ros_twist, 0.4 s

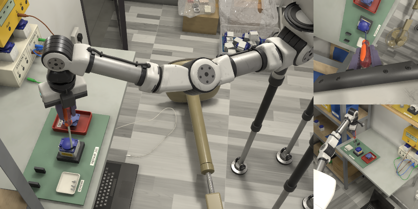R 947 22 260, 10 -1 -100, -98 -17 -10, 22. Base. Camera 883 662 1066, -18 -59 -79, -96 29 0

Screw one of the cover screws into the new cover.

twist: {linear: {x: 0.002, y: -0.002, z: -0.022}, angular: {x: 0.05, y: -0.02, z: -0.48}}
gripper: {position: 0.000}
cmd_vel: {linear: {x: 0.000, y: 0.000}, angular: {z: 0.000}}
